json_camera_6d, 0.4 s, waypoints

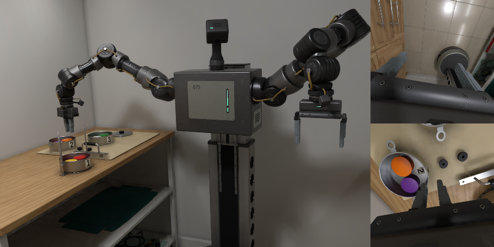R -612 34 1886, 4 98 21, 87 7 -49, 22. L 394 52 1047, 4 98 21, -89 -5 45, 110. Base. Camera 1368, -4 -98 -21
{"right": {"position": [-0.612, 0.034, 1.886], "rotation": [0.493, -0.201, 0.846, 0.869, 0.068, -0.490], "gripper": 0.022}, "left": {"position": [0.394, 0.052, 1.047], "rotation": [-0.446, 0.206, -0.871, -0.894, -0.055, 0.445], "gripper": 0.110}, "base": [0.000, 0.000, 0.000]}

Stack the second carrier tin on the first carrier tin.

{"right": {"position": [-0.616, 0.033, 1.902], "rotation": [0.496, -0.204, 0.844, 0.867, 0.071, -0.492], "gripper": 0.022}, "left": {"position": [0.394, 0.052, 1.047], "rotation": [-0.446, 0.206, -0.871, -0.894, -0.054, 0.445], "gripper": 0.110}, "base": [0.000, 0.000, 0.000]}
